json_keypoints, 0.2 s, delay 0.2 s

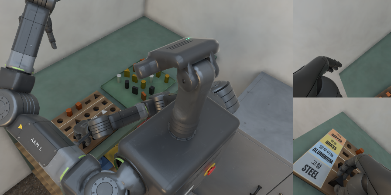R 367 83 56, 0 0 -100, 100 9 0, 18, tips 16 30 124, 24 64 126, 6 63 126, -10 43 57, -22 41 52. L 565 51 454, 0 0 -100, -100 0 0, 96, tips 15 12 123, 21 -106 124, 4 -106 125, -13 -107 122, -28 -104 102. Base. Camera -172 323 992, 44 -49 -75, -69 -72 7
{"right": {"points": [367.3, 82.8, 175.8, 347.8, 80.9, 55.9, 385.9, 84.3, 55.8], "thumb": [15.5, 30.3, 124.2], "index": [23.8, 64.1, 125.8], "middle": [6.5, 63.0, 125.6], "ring": [-9.8, 42.6, 57.2], "little": [-21.6, 41.3, 52.1]}, "left": {"points": [565.4, 51.7, 574.1, 507.4, 51.5, 454.1, 623.4, 51.4, 454.0], "thumb": [15.1, 12.0, 123.1], "index": [21.1, -105.7, 124.2], "middle": [4.0, -106.2, 125.3], "ring": [-12.5, -106.9, 121.5], "little": [-28.1, -104.4, 102.2]}, "base": [0.0, 0.0, 0.000]}

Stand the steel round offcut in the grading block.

{"right": {"points": [367.3, 82.7, 190.0, 337.3, 79.9, 70.2, 396.4, 85.2, 69.9], "thumb": [15.5, 20.3, 124.2], "index": [24.0, 74.3, 125.8], "middle": [6.4, 74.5, 125.6], "ring": [-9.8, 40.6, 61.2], "little": [-20.8, 38.4, 56.6]}, "left": {"points": [565.6, 51.6, 574.0, 507.5, 51.6, 454.1, 623.5, 51.5, 454.0]}, "base": [-0.1, -0.1, 0.000]}
